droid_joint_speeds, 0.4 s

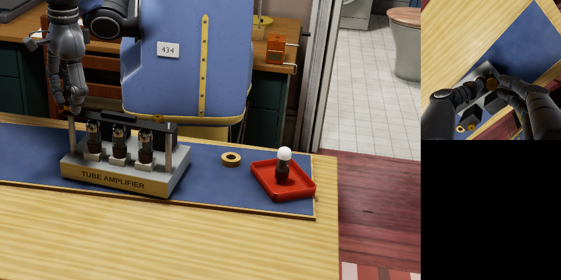R joints 154 35 -136 119 -64 42 -50, 621 -235 192, 0 0 -100, -84 -54 0, 28, tips 0 -26 176, 15 24 178, -15 24 178. Torso joints 452. Camera 1725 33 725, -87 3 -49, 1 100 5

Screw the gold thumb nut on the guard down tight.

[0.09, -0.07, -0.15, 0.02, 0.17, 0.04, -1.81, 0.81, 0.000, 0.000, 0.000, 0.000, 0.000, 0.000, 0.000, 0.000, 0.000, 0.003]
